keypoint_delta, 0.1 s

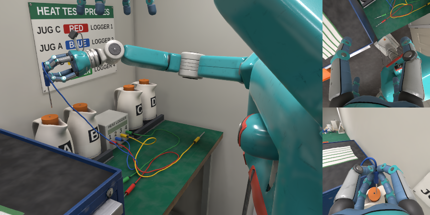R -344 162 763, -84 20 -50, -26 66 71, 11, tips 0 -10 122, 10 0 122, 0 14 123, -14 0 123. L -89 -11 531, 0 100 0, 19 0 98, 126, tips 0 73 123, 73 0 123, 0 -73 123, -73 0 123. Base. Camera 532, 0 34 94, 100 0 0

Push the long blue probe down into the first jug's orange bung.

R498507495492499514499487496t500512493i482500489m500478486r522500487 L500500500 B500500500
